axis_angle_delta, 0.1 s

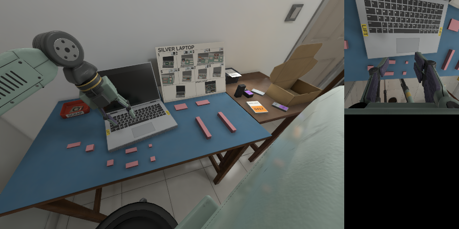R 588 -99 145, -5 -27 -96, -19 -94 28, 59. Base. Head -38 44. Camera 221 -50 463, 57 -44 -69, -61 -79 0

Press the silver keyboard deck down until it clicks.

position: -0.6 1.3 1.3; rotation: 0.36 0.89 -0.29 0.5; gripper: 6.2
base: 0.0 0.0 0.0
